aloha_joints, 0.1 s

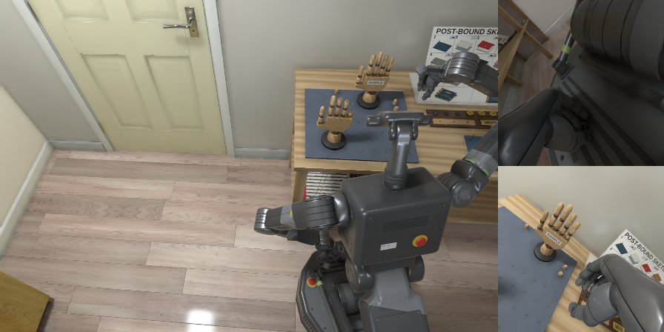R joints 161 50 -81 111 -79 112 -107, 442 -220 1035, 0 0 -100, 97 -23 0, 28, tips 15 25 125, 21 68 125, 4 68 126, -13 69 122, -28 72 109. L joints 49 30 -114 93 19 -19 -6, 150 36 265, 0 0 -100, 26 97 -1, 15, tips 15 -37 125, 22 -71 128, 4 -63 127, -13 -73 122, -28 -75 109. Torso joints 64. Base. Camera -347 490 1917, 56 -6 -83, -16 -99 -4
[0.849, 0.524, -1.992, 1.623, 0.339, -0.339, -0.097, 0.16, 0.015, -0.037, 0.125, 0.022, -0.071, 0.128, 0.004, -0.063, 0.127, -0.013, -0.073, 0.122, -0.028, -0.075, 0.109, 2.807, 0.876, -1.405, 1.936, -1.383, 1.946, -1.875, 0.30, 0.015, 0.025, 0.125, 0.021, 0.068, 0.125, 0.004, 0.068, 0.126, -0.013, 0.069, 0.122, -0.028, 0.072, 0.109, 0.064, 0.000, 0.000, 0.000]

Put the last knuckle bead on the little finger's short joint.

[0.847, 0.523, -1.991, 1.621, 0.337, -0.342, -0.097, 0.09, 0.015, -0.037, 0.125, 0.021, -0.064, 0.127, 0.004, -0.057, 0.126, -0.013, -0.073, 0.122, -0.028, -0.075, 0.109, 2.807, 0.876, -1.405, 1.936, -1.383, 1.946, -1.875, 0.30, 0.015, 0.024, 0.125, 0.021, 0.068, 0.125, 0.004, 0.068, 0.125, -0.013, 0.069, 0.122, -0.028, 0.072, 0.109, 0.064, 0.000, 0.000, 0.000]
